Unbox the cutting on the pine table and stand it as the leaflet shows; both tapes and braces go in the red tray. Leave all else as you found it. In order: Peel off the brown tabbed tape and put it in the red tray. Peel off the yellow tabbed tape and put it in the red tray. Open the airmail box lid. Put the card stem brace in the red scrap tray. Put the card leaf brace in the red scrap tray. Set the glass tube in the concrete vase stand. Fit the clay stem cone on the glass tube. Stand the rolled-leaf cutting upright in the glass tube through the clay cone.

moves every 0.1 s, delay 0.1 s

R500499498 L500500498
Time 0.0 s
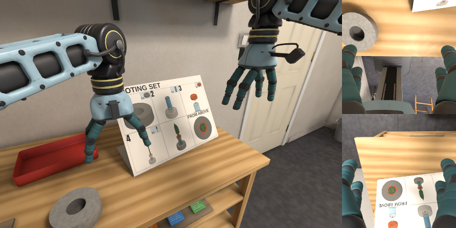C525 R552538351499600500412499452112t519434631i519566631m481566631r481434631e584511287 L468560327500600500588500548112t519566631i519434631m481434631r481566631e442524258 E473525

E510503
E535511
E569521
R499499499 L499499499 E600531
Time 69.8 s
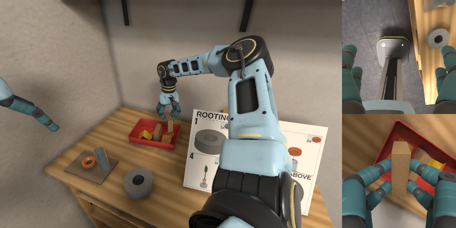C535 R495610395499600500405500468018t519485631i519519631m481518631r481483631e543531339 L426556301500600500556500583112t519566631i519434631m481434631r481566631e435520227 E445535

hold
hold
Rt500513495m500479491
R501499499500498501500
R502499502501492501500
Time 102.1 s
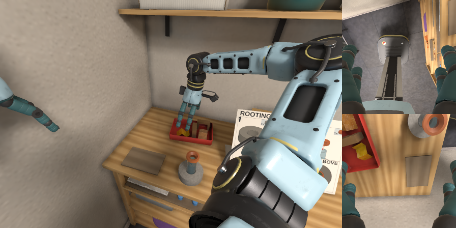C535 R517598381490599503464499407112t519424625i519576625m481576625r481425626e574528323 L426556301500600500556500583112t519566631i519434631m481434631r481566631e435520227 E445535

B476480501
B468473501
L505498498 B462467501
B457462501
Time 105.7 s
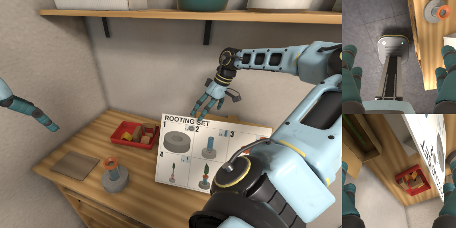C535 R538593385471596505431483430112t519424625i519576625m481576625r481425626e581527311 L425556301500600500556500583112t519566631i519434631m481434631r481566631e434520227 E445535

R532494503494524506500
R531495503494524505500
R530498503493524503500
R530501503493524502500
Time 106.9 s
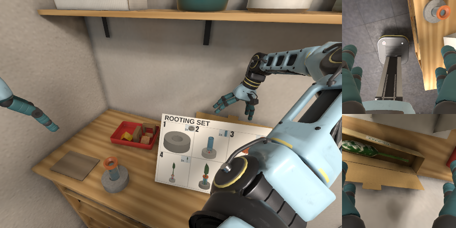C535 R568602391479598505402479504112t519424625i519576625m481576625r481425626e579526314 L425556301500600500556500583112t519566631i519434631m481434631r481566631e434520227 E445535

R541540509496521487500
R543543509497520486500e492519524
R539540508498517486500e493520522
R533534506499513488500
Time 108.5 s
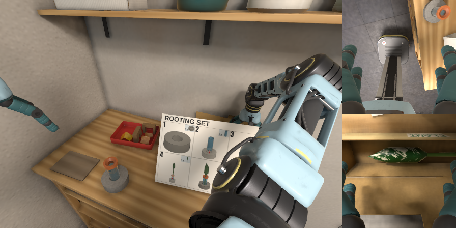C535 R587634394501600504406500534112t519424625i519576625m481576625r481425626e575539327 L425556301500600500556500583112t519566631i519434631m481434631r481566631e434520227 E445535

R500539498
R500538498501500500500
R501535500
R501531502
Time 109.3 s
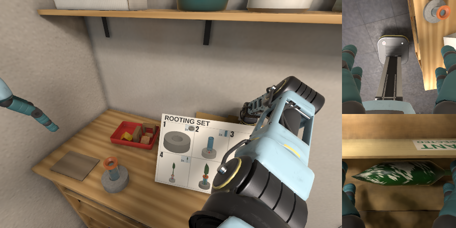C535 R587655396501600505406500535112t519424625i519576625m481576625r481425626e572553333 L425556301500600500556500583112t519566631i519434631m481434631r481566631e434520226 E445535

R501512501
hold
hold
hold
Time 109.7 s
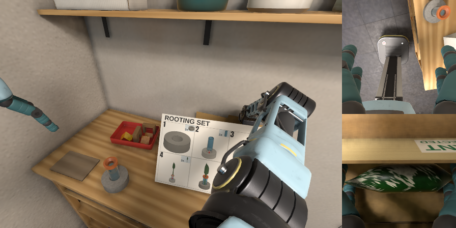C535 R588658396502600505406500535112t519424625i519576625m481576625r481425626e571556334 L425556300500600500556500583112t519566631i519434631m481434631r481566631e434520226 E445535

R500499498
hold
Rt500505503i500495503m500496503r500506503
hold
Rt500505503i500495503m500495503
Rt500505503i500495503m500494504r500504503
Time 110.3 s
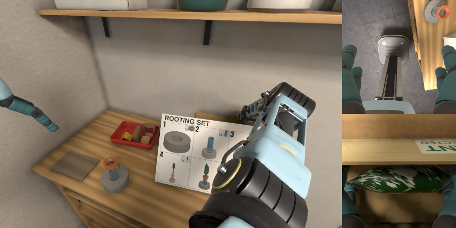C535 R588658396502600505406500535112t519428628i519572627m481573627r481429628e571556334 L425556301500600500556500583112t519566631i519434631m481434631r481566631e434520226 E445535

Rt500504503i500496503m500494503r500503502
Rt500505503i500496503m500494503r500503502
Rt500505502i500495502m500493502r500505502
Rt500507501i500493501r500505501
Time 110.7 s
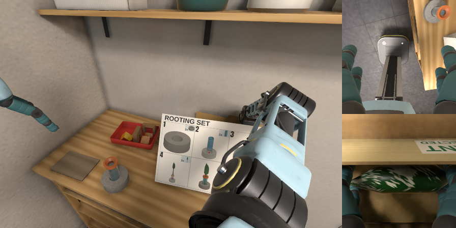C535 R588658396502600505406500535112t519433631i519568630m481567631r481432630e571556334 L425556301500600500556500583112t519566631i519434631m481434631r481566631e434520226 E445535

Rt500505500i500493500m500495500
Rt500504500i500501500m500501500r500506501
Rt500504500r500506501
Rt500505500i500502501r500507501
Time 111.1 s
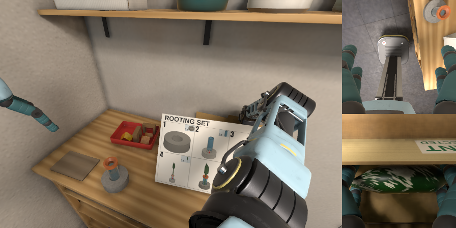C535 R588658396502600505406500535111t519438631i519565630m481565631r481436631e571556334 L425556301500600500556500583112t519566631i519434631m481434631r481566631e434520226 E445535

Rt500505500
Rt500505500i500500499r500505500
Rt500505500i500499500m500501500r500505500
Rt499505500i500499500r500505500
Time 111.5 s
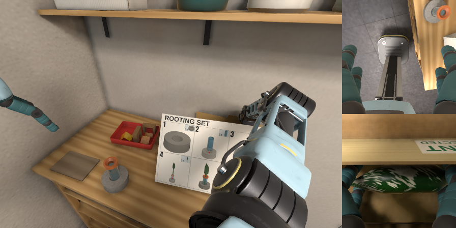C535 R588658396502600505406500535109t519444631i519569630m481568630r481441631e571556334 L425556301500600500556500583112t519566631i519434631m481434631r481566631e434520226 E445535

Rt499505500i500499500m500499500r500506500
Rt499506500i500499500r500506500
Rr500507501
Rt500506500i500499500m500498501r500507501
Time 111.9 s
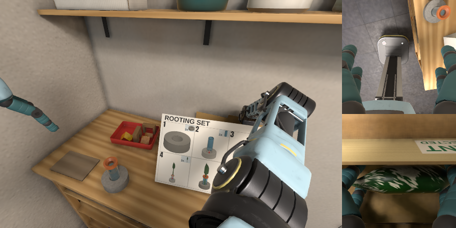C535 R588658396502600505406500535107t519448631i519571628m481570629r481444630e571556334 L425556300500600500556500583112t519566631i519434631m481434631r481566631e434520226 E445535

Rt500506501i500500501m500498501r500507501
Rt500507500i500499500
Ri500499500m500498501r500506500
Rt499506500r500506500
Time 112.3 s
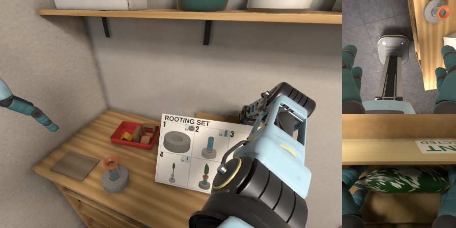C535 R588658396502600505406500535105t519452631i519573627m481573628r481447631e571556334 L425556300500600500556500583112t519566631i519434631m481434631r481566631e434520226 E445535

Rt499506501
Rt499507501i500499501r500507501
Ri500500501
Rt500505500i500499500r500507501
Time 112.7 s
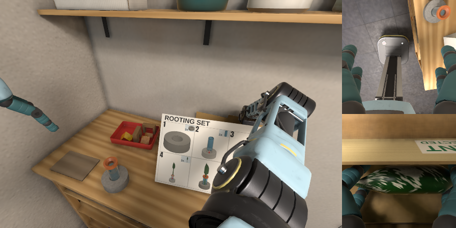C535 R588658396502600505406500535104t519454631i519575626m481575627r481450631e571556334 L425556300500600500556500583112t519566631i519434631m481434631r481566631e434520226 E445535

Rt500505500
hold
Rt499500500i500498501
Rt499502500i500496502m500492503r500504500
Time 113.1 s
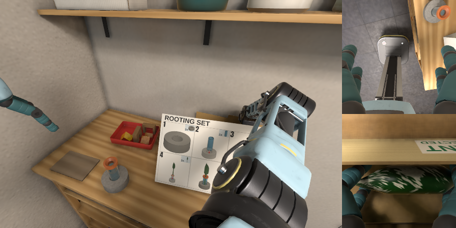C535 R588658396502600505406500535104t519455631i519575626m481575627r481451631e571556334 L425556300500600500556500583112t519566631i519434631m481434631r481566631e434520226 E445535

Rt499507500i500490505m500485506r500511501
Rt500512500i500483507m500478508r500518501
Rt500514499i500482506m500477507r500521500
Ri500483506m500479507
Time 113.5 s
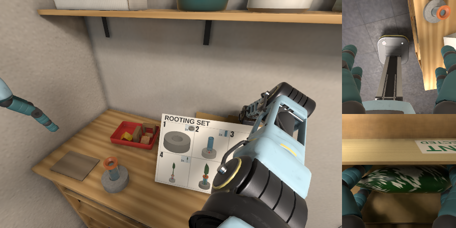C535 R588658396502600505406500535098t520456631i519571628m481571629r481453632e571556334 L425556300500600500556500583112t519566631i519434631m481434631r481566631e434520226 E445535

hold
hold
R500491498
R499482497
R498472494
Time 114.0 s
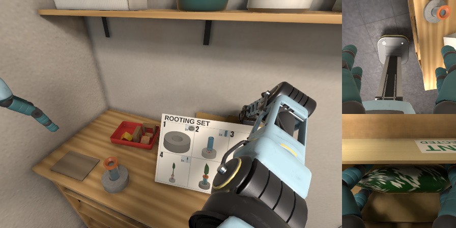C535 R588656396502600505406500535097t520458631i519570628m481570629r481454631e572554333 L425556300500600500556500583112t519566631i519434631m481434631r481566631e434520226 E445535

R497465492
R498459492
R498455495e507473487
R492452499501497501500e506473485
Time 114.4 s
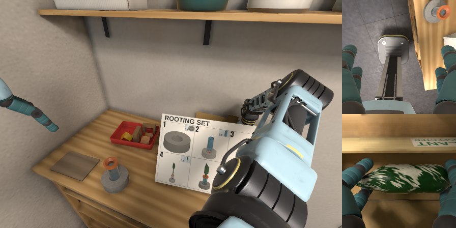C535 R587645394502600506406500535096t520458631i519570628m481570629r481454631e574544330 L425556300500600500556500583112t519566631i519434631m481434631r481566631e434520226 E445535

R483450503503493501500e505473485
R472448508505488501500
R462446511507484501500
R455445514509481501500
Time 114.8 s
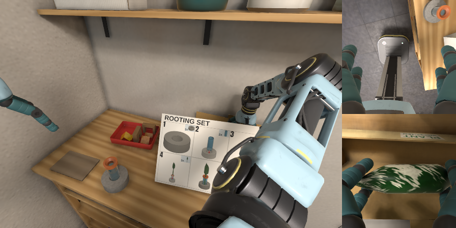C535 R580629396501599510403498525096t520458631i519570628m481570629r481454631e575534324 L425556300500600500556500583112t519566631i519434631m481434631r481566631e434520227 E445535

R452445515511479502500
R452447516512478502500
R454449516513478502500
R455451515514478502500
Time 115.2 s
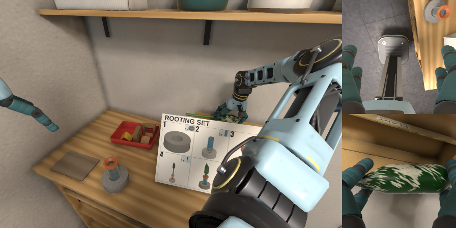C535 R565612402496597522400495502096t520458631i519570628m481570629r481454631e574527320 L425556301500600500556500583112t519566631i519434631m481434631r481566631e434520227 E445535

R457454514515479502500
R459457513515479503500e507496488
R460460511516480503500e508499489
R462463510517480503500
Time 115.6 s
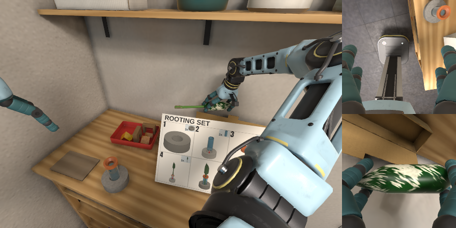C535 R551599407487593535403494478096t520458631i519570628m481570629r481454631e576524315 L425556301500600500556500583112t519566631i519434631m481434631r481566631e434520227 E445535

R463466509517480502500
R465469508518481502500
R466471506519482502500
R467475504519482502500
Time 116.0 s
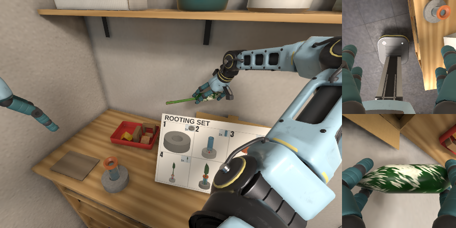C535 R539589410476584548409499458096t520458631i519570628m481570629r481454631e578524312 L425556301500600500556500583112t519566631i519434631m481434631r481566631e434520227 E445535

R468476502520482502500
R468479500520483502500
R469481499520483502500
R469483497520484501500
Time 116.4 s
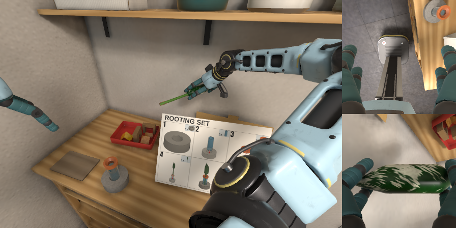C535 R529582411464572559419508442096t520458631i519570628m481570629r481454631e581525310 L425556301500600500556500583112t519566631i519434631m481434631r481566631e434520227 E445535

R469485495520484501500
R469487493521484501500
R469488491521485501500
R469489489522485500500
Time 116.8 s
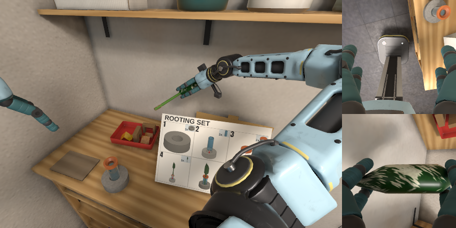C535 R519577410453558567430521432096t520458631i519570628m481570629r481454631e583526308 L425556301500600500556500583112t519566631i519434631m481434631r481566631e434520227 E445535

R468490488522485500500
R467492486522485499500
R466493483522485499500e479474503
R466495480522486498500e472469505
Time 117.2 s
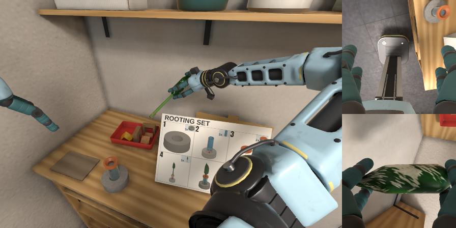C535 R509574406442541571441538429096t520458631i519570628m481570629r481454631e580523308 L425556301500600500556500583112t519566631i519434631m481434631r481566631e434520227 E445535

R465495478522486498500e476477507
R464496476522486498500e485490509
R464497476522486498500e495502511
R464498474522487497500e497506513
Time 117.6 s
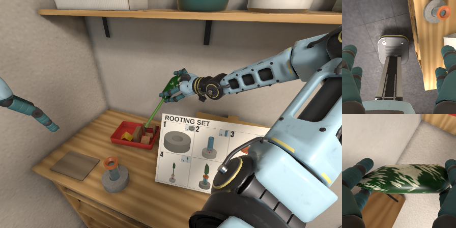C535 R498573400432526569452556432096t520458631i519570628m481570629r481454631e574517310 L425556301500600500556500583112t519566631i519434631m481434631r481566631e434520227 E445535

R463498473522487497500e496506515
R462498470522487496500e493505516
R460498468522487496500e491505517
R459499465522487495500e490505518
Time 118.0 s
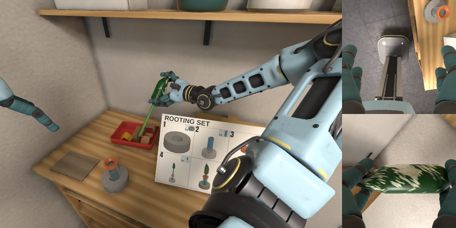C535 R486572391424513564464573442096t520458631i519570628m481570629r481454631e572518314 L425556301500600500556500583112t519566631i519434631m481434631r481566631e434520227 E445535

R458499463522487495500e489506519
R457499462522487494500
R456500460522487494500
R455500458521487493500
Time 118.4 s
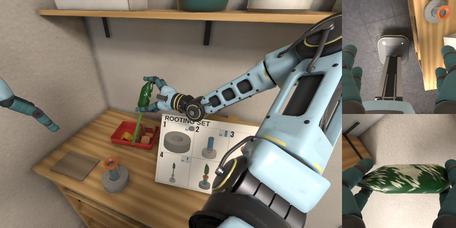C535 R472572379416503555476587457096t520458631i519570628m481570629r481454631e568520320 L425556301500600500556500583112t519566631i519434631m481434631r481566631e434520227 E445535

R453500455521487493500e485510521
R452500453521487492500e482509522
R451500452521488492500e479510523
R449499450521488491500e476509523
